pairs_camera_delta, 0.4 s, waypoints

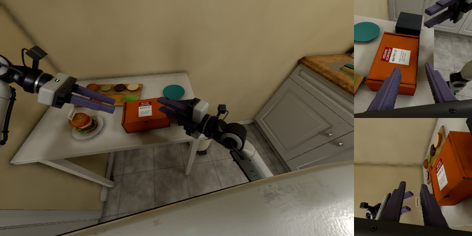R -55 -49 439, -82 -39 43, 2 72 69, 30. L -246 -47 440, 75 28 59, 35 58 -73, 50. Base. Head -13 52. Camera 1354, 0 -62 -78

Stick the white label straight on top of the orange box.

done
